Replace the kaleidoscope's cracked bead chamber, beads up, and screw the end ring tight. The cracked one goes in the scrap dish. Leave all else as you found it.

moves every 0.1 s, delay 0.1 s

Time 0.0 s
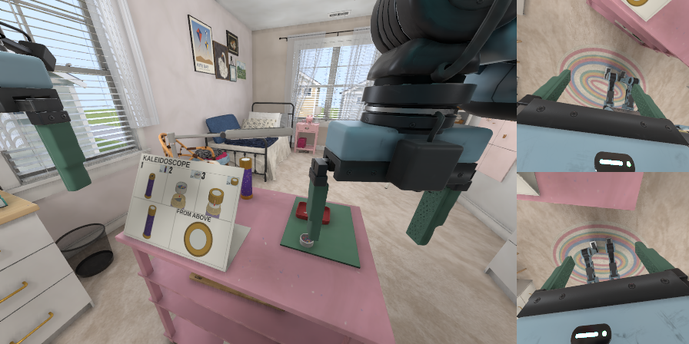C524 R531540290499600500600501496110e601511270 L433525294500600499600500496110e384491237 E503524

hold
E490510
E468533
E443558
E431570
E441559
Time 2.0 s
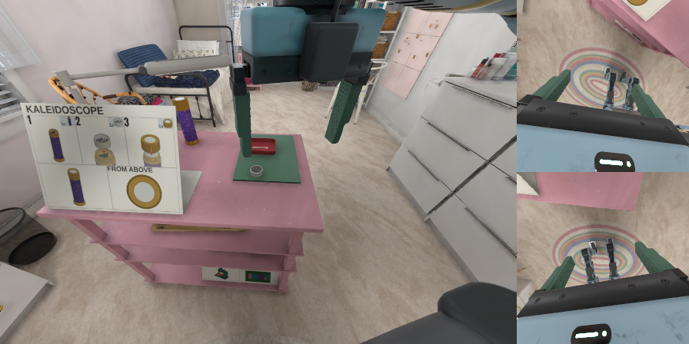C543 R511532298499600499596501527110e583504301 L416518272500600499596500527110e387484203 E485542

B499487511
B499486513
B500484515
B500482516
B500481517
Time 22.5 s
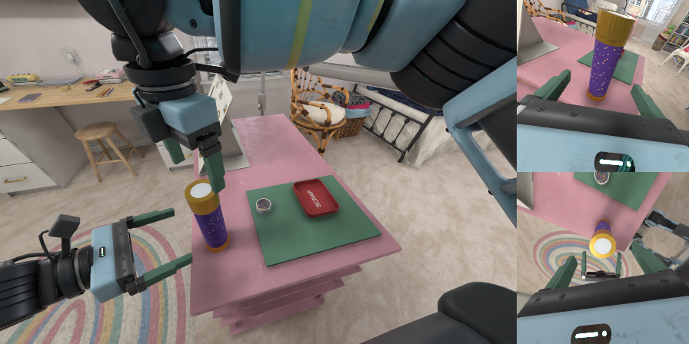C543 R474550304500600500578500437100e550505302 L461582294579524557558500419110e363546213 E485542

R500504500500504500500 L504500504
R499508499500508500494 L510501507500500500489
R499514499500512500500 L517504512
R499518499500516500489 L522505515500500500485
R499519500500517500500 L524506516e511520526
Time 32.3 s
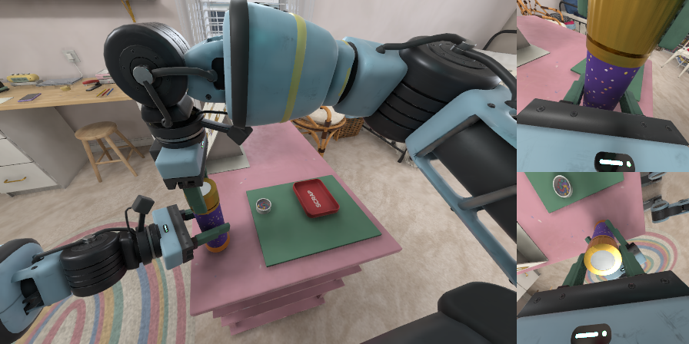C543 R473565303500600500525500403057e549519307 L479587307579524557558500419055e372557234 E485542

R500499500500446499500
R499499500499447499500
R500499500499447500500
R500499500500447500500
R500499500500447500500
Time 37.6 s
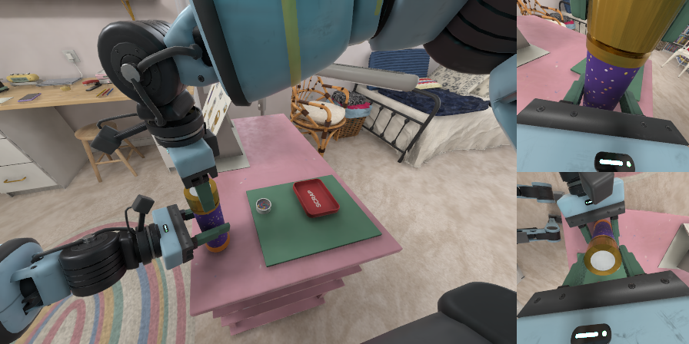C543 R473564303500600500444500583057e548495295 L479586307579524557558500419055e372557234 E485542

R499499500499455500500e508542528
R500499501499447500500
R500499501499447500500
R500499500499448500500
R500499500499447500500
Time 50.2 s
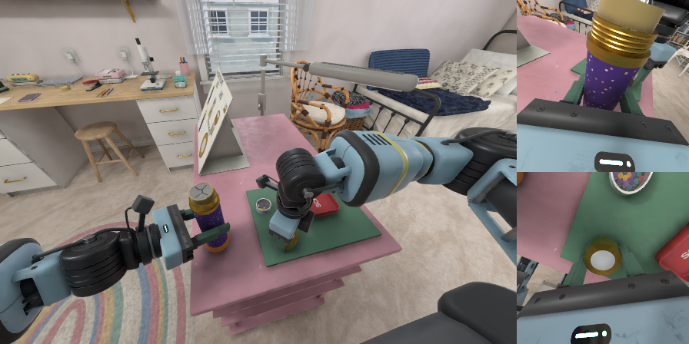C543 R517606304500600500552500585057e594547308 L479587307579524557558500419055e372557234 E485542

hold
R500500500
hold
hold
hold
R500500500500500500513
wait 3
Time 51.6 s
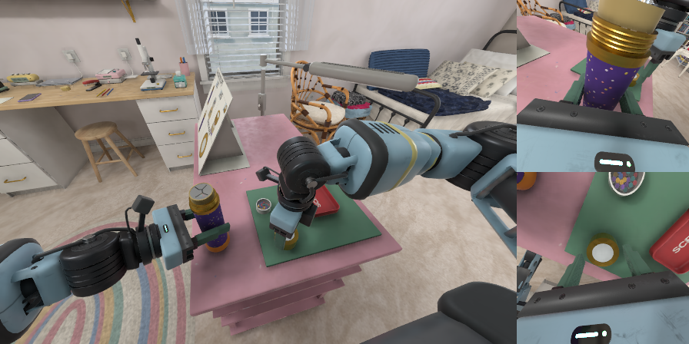C543 R517598304500600500552500585070e594544308 L479587307579524557558500419055e372557234 E485542

R500446501e497471499
R499445500e496468498
R498444500
R492446500
R481453500
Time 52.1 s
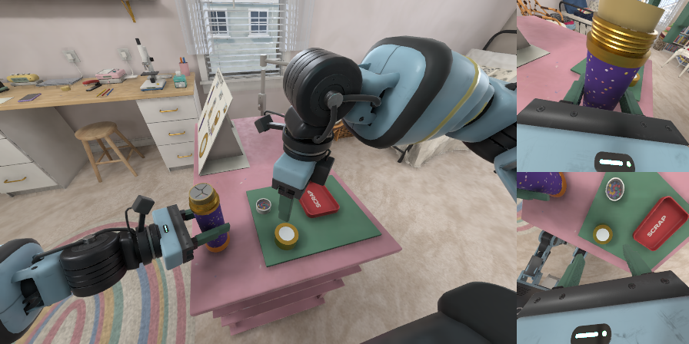C543 R517571304500600500552500585070e593529307 L479587307579524557558500419055e372557234 E485542

R468462500500501500497
R456476500e455479504
R448487500
R445495500501500500496
R446501500
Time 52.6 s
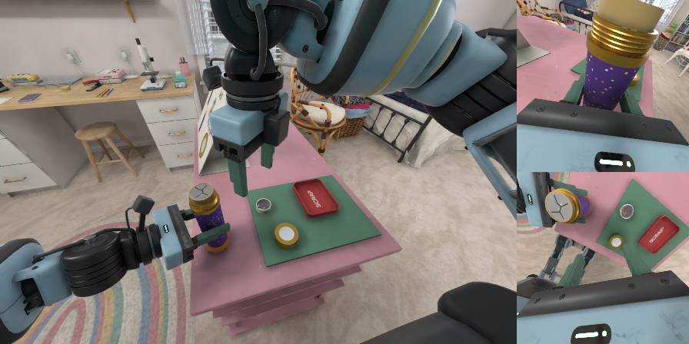C543 R495553304500600499553500585070e572518308 L479587307579524557558500419055e372557234 E485542

R450503500
R458507500500500501494e462499495
R472517500
R485523501
R494522501
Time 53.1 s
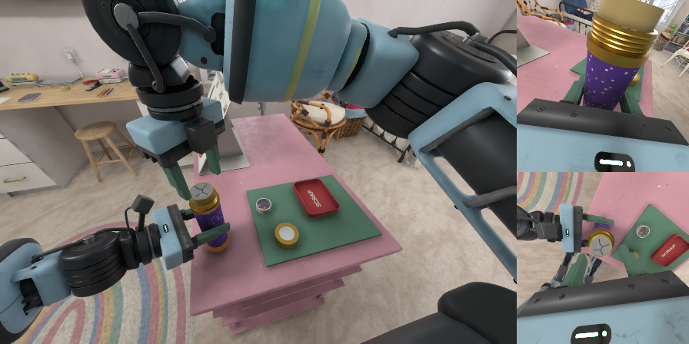C543 R474557303500600500553500585061e549517307 L479586307579524557558500419055e373557234 E485542

R499516500
R500508500
R500502501500500500497
hold
hold
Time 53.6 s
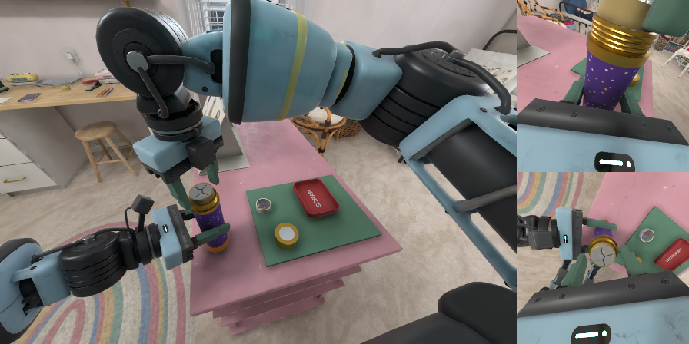C543 R473563303500600500553500585058e548521308 L479586307579524557558500419055e372557234 E485542

hold
hold
R500500500500500500460
R500500500500500500460
R500500500500500500460
R500500500501500500490
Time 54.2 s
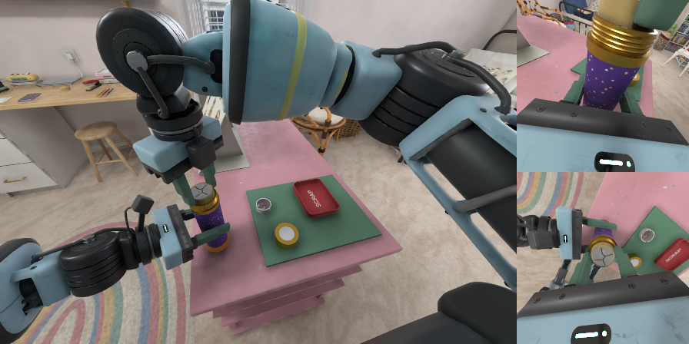C543 R473563303500600500553500585043e548521308 L479586307579524557558500419055e372557234 E485542

R500496500501500500490
R500487500500500500490
R503480501
R509480503
R518485507500501500500
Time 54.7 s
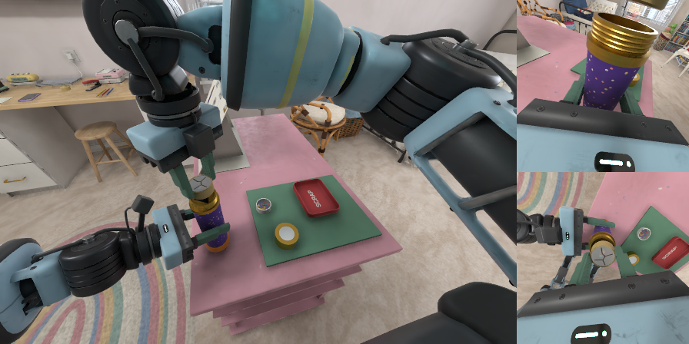C543 R474557304500600500553500585043e549518307 L479586307579524557558500419055e372557234 E485542

R529495511500504500500
R539504515500508500500e539502505
R546508518500510500500
R548509518500511500500
R547511518499511499500
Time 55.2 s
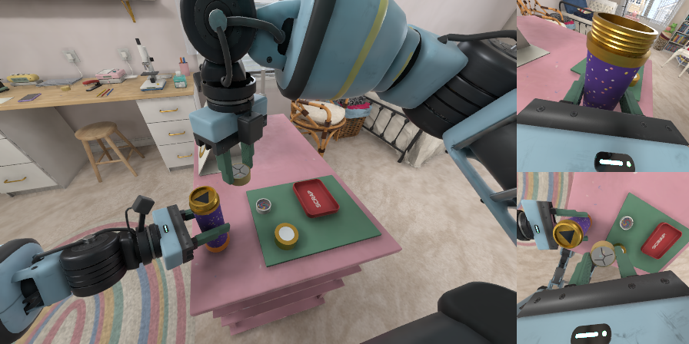C543 R493557311499600501562500578043e565519309 L479587307579524557558500419055e372557234 E485542

R546512519499510499500
R545515520500510500500e543510494
R545518520500511500500
R543521519500511500500
R541525520500510499500
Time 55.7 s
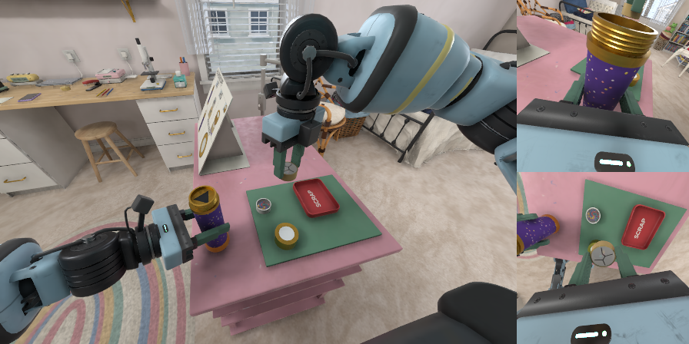C543 R518565322499600500577500564043e589525307 L479586307579524557558500419055e372557234 E485542

R538529520500510499500
R536531519500510500500e528514489
R533533518501508500500
R528535515501506500500
R518535510
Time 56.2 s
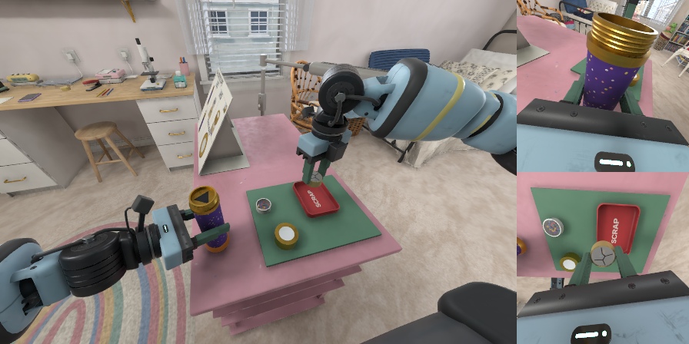C543 R537581332500600500587500550043e606534302 L479586307579524557558500419055e372557234 E485542

R509531506
R504523502
R501514500
R500506500
hold
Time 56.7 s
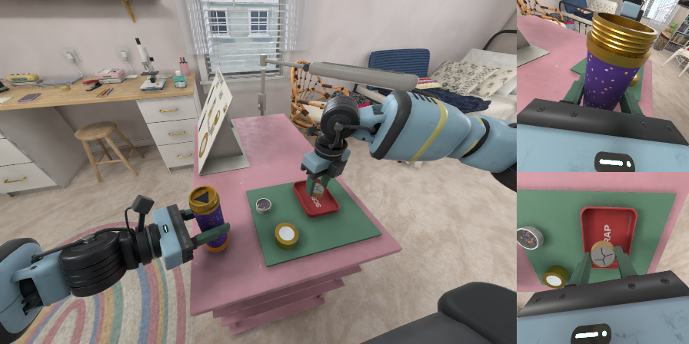C543 R541594335500600500587500548043e610541300 L479586307579524557558500419055e372557234 E485542

hold
R503506503
R506512505
R505517504
R502518502
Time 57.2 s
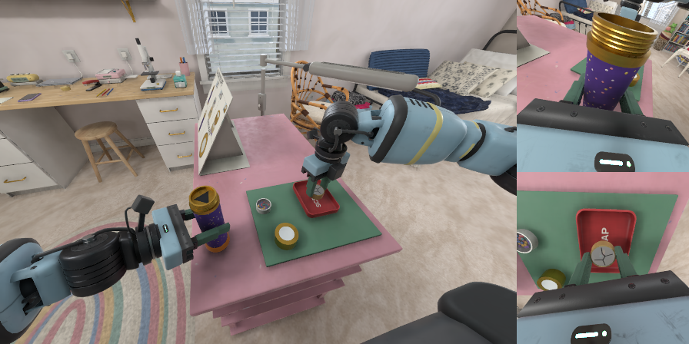C543 R542598336500600500587500549043e610542300 L479586307579524557558500419055e372557234 E485542

R500515500
R500510500
R500506500
R500502500
hold
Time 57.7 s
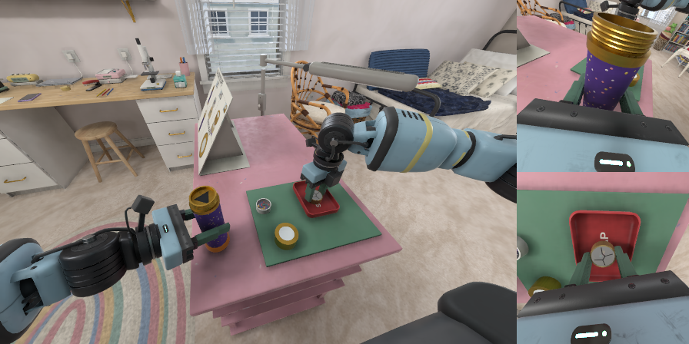C543 R543603336500600500587500548043e610545300 L479586307579524557558500419055e372557234 E485542

hold
R500501500500500500514
hold
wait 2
R500495500
R500486500e500491500
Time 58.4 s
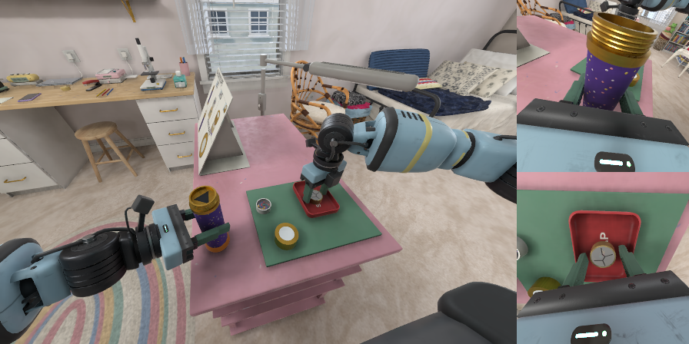C543 R543604336500600500587500548057e610545300 L479586307579524557558500419055e372557234 E485542

R498477499
R494470498
R485472497500500500504
R474481495
R463491492499500500505
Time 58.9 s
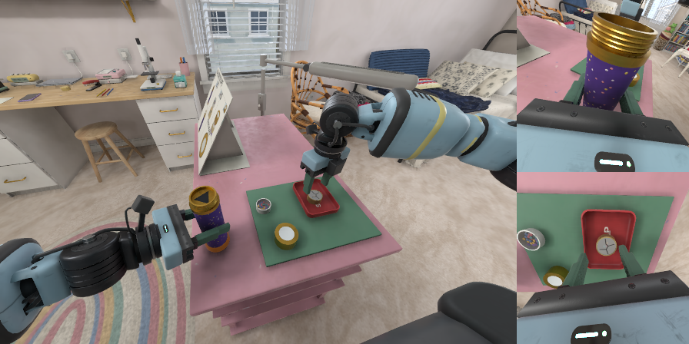C543 R539592336500600501587500548061e608540301 L479587307579524557558500419055e372557234 E485542

R456498490e467496516
R453503489500500500505e462496516
R452504489
R456504489500500500503
R463503491
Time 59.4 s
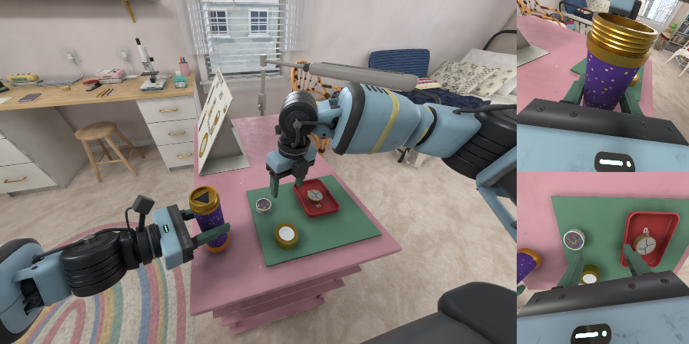C543 R519590331500600500588500548071e590538309 L479587307579524557558500419055e372557234 E485542

R472502493
R481501496
R489501497
R495501499
hold
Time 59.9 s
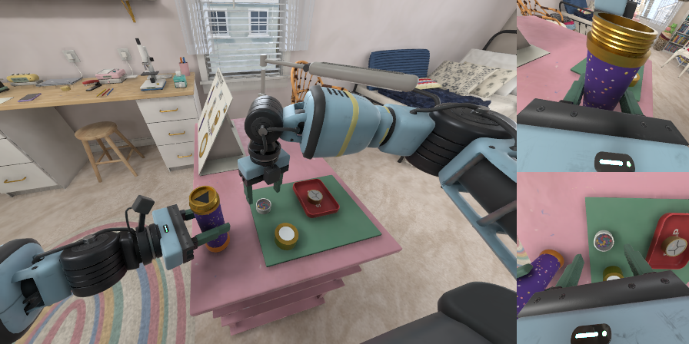C543 R503592326501600500588500548074e578539312 L479587307579524557558500419055e372557234 E485542

R500500500
hold
R501504501500500500497
R502512503
R503520503500500500491
R502525502
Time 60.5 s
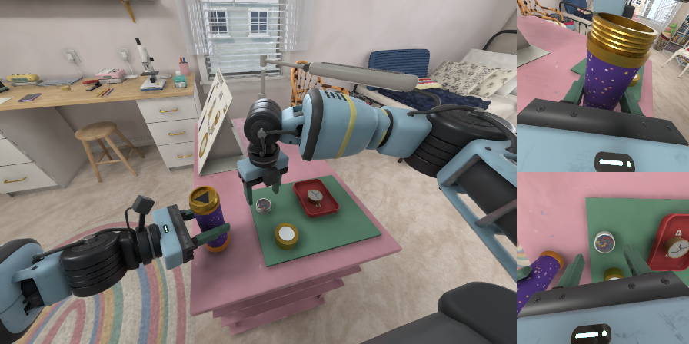C543 R503594327500600500588500548071e578540312 L479587307579524557558500419055e372557234 E485542

R501523501
R501518501
R501510500
R500504500
R500500500500500501497
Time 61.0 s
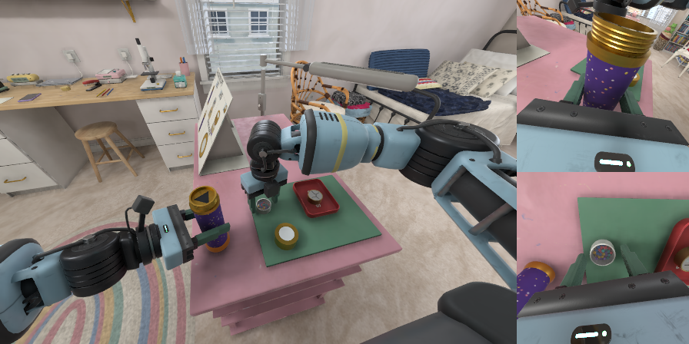C543 R504604328501600500588500548063e578545312 L479587307579524557558500419055e372557234 E485542

R500500500
R500500500500500500460
R499500500500500500460
R500500500500500500460
R500500500500500500490
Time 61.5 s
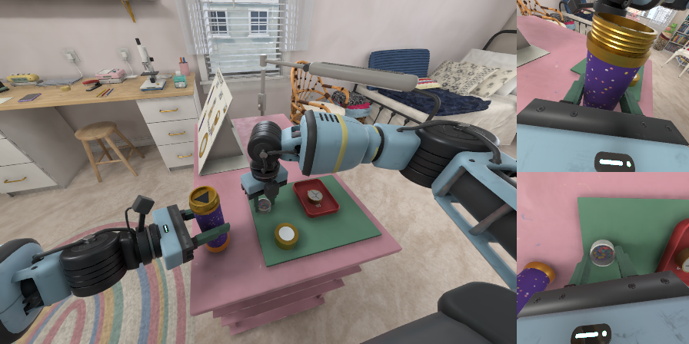C543 R503605328500600500588500548043e578545312 L479587307579524557558500419055e372557234 E485542

R500500500500500500490
R500500500500500500490
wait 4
R500489500500498500500e500491500
R500477500500496500500
R500463500500493500500
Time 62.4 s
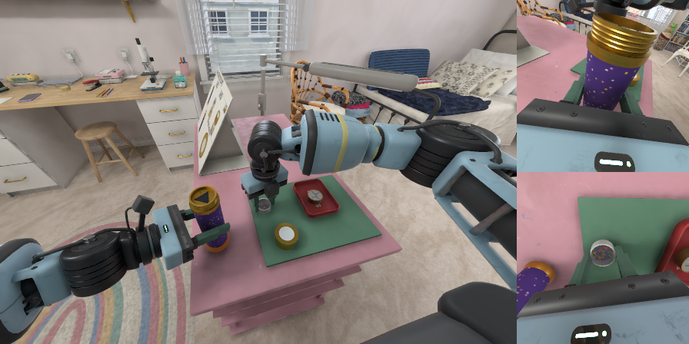C543 R503603328500600500587500549043e579544312 L479587307579524557558500419055e372557234 E485542

R500454500500491499500
R500448501500491499500
R500446500500491500500
R500446500500490500500
R498447499500490500500e492472496
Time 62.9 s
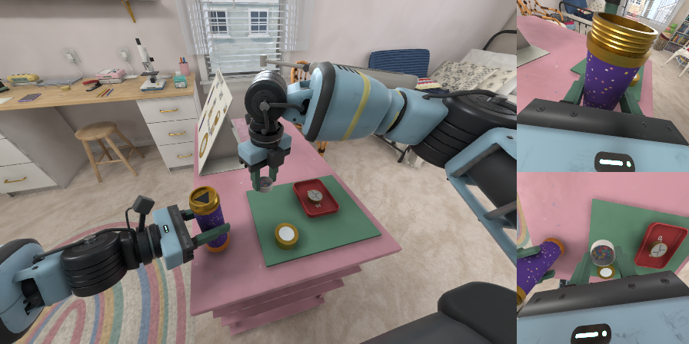C543 R503578328500600500578500562043e578533311 L479587307579524557558500419055e372558234 E485542

R492450494500491499500e488472496
R486456488500491499500e483476496
R475469480500491500500e475481497
R466482473500491500500
R460492469500491500500
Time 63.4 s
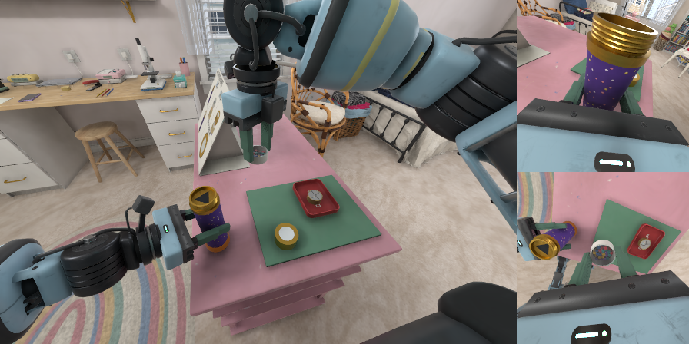C543 R497554323500600500566500575043e570519309 L479587307579524557558500419055e372557234 E485542

R459498468500491500500
R463501471500492500500
R469502475500493501500
R478508482499496501500
R485515488
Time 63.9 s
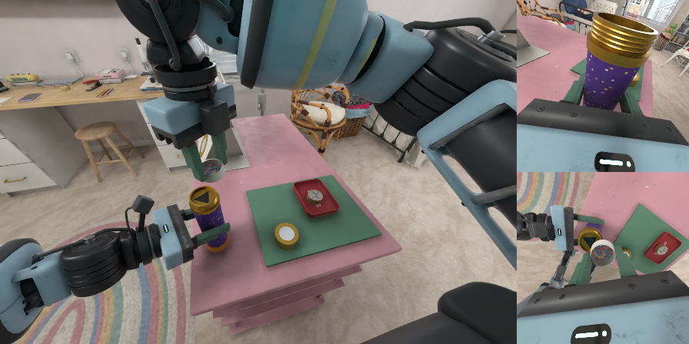C543 R478552306500600501553499585043e552517307 L479586307579524557558500419055e373557234 E485542

R492517494500500500500
R497515498
R500509500
hold
R500500500
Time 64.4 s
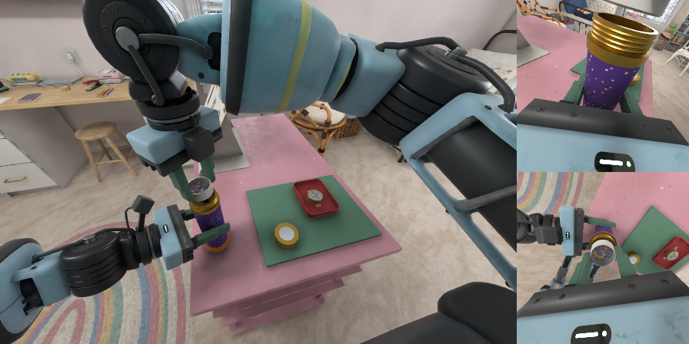C543 R473559303500600500552500585043e548520307 L479586307579524557558500419055e372557234 E485542

hold
hold
hold
R500501500e501496499
R500503500e502499500
R500504500e501503501
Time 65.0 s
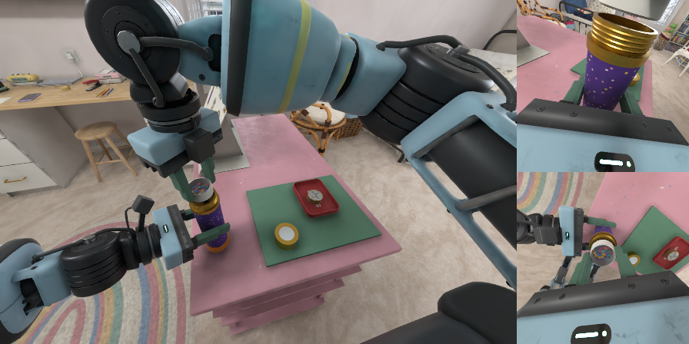C543 R473559303500600500552500585043e548520307 L479587307579524557558500419055e372557234 E485542

R500505500e501503501
R500504500
R500504500
R500505500
R500506500
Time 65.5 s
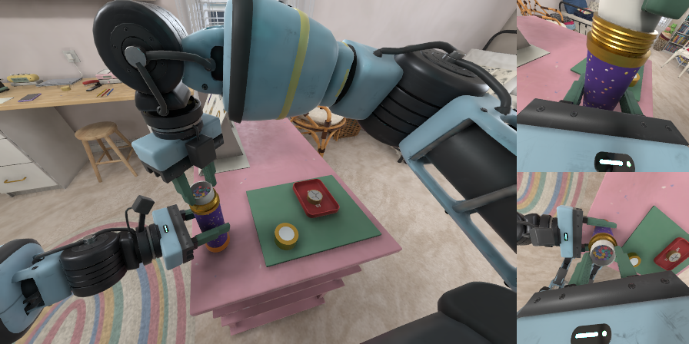C543 R473562303500600500552500585043e549521308 L479587307579524557558500419055e372558234 E485542

R500505500
hold
hold
R500500500
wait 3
R500500500500500500514
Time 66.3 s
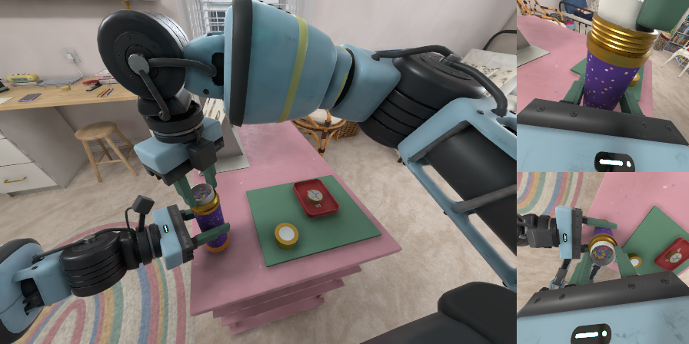C543 R473563303500600500552500585043e549522308 L479587307579524557558500419055e372557234 E485542

hold
hold
hold
R500497500
R500488500
R504482500
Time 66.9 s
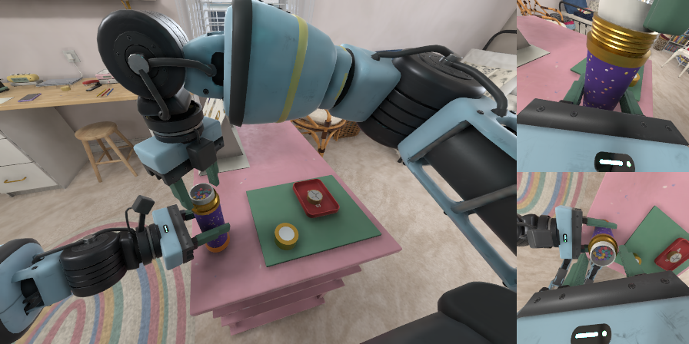C543 R473563303500600500552500585057e549521308 L479587307579524557558500419055e372557234 E485542

R512482500500500500503
R524486501500500500508
R538492501
R548497501500500500507
R553500500e553502501
